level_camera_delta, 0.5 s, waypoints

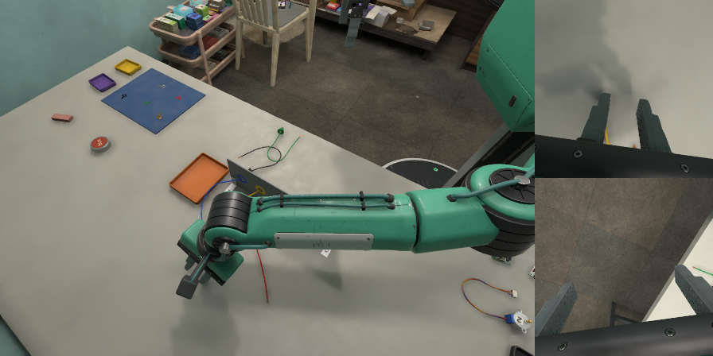R 200 364 715, 0 100 0, -3 0 -100, 110. L -150 561 156, -43 90 -10, -75 -29 59, 30. Camera 589, -1 82 57, 100 1 0

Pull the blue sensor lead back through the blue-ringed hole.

R500500500500500500500 L523452558504500487500
